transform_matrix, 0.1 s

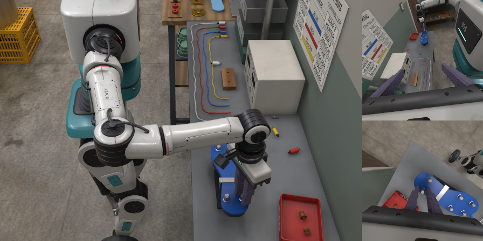R 400 -528 98, 2 1 -100, -34 94 0, 25. L 318 175 362, 18 -73 -66, -98 -14 -11, 128. Base. Camera 185 -1132 956, 6 73 -69, 100 -8 0
right matrix: -0.941 -0.337 0.019 0.400 -0.337 0.942 0.005 -0.528 -0.020 -0.002 -1.000 0.098; gripper: 0.025
left matrix: 0.006 -0.984 0.180 0.318 -0.666 -0.138 -0.733 0.175 0.746 -0.115 -0.656 0.362; gripper: 0.128
base: 0.000 0.000 0.000

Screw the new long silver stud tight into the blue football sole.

right matrix: -0.794 -0.608 0.018 0.400 -0.608 0.794 0.002 -0.527 -0.015 -0.009 -1.000 0.098
